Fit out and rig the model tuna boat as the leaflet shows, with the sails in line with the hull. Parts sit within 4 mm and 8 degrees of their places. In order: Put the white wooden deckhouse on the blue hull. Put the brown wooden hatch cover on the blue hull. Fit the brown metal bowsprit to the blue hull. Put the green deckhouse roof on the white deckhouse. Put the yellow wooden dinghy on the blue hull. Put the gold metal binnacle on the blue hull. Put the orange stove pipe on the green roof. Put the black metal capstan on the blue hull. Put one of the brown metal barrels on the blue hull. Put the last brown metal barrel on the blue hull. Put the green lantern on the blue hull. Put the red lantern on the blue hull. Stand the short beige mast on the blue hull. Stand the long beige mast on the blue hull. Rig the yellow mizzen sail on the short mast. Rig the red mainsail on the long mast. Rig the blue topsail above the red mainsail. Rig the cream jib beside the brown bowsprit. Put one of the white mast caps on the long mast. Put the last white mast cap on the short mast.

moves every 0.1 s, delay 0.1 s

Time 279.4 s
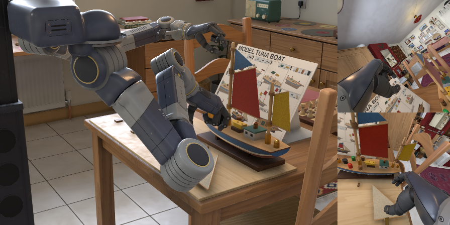C519 R525622580497595530600501505068t515505624i524588626m506588625r490541566l478539560e509613497 L544584671564565458446576535010t515471625i515435625m507457574r491459566l479461559e429592679

R492531487495511500500t500495500i500505500m500505500e485510495
R492531487495511500500t500496500i500504500m500504500e486509496
R493531488496511499500t500495500i500505500m500505500e487508496
R494531489496510499500m500504500e489507496
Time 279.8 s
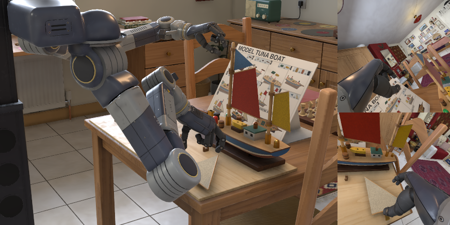C519 R522636575502597524599501488080t515499624i524595626m506594625r490541566l478539560e502618494 L544584671564564458446576535010t515471625i515435625m507457574r491459566l479461559e429591679

R496527494497507500500e492504497 L499499499
R498522499e496502498
R499512500
R499504500
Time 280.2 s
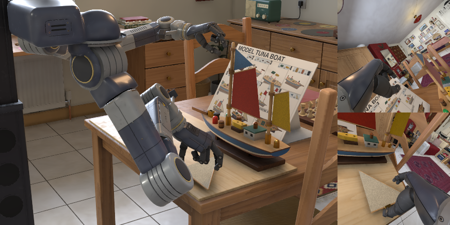C519 R521647573504598521598500480086t515496624i524597626m506597625r490541566l478539560e498620493 L544584671564564458446576535010t515471625i515435625m507457574r491459566l479461559e429592679

hold
hold
R500504499
R501509499
R501511499500501500500t500505501i500498500m500497500r500500499l500500499
